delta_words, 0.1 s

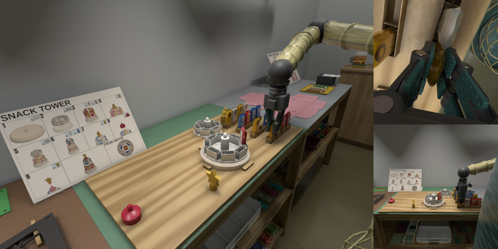R 342 383 757, 1 100 0, 70 -1 -72, 15. Base. Camera 1246, -2 42 91, 100 5 0

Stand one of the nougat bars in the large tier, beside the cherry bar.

R up 5 tipaway 0 close 7 B500500500
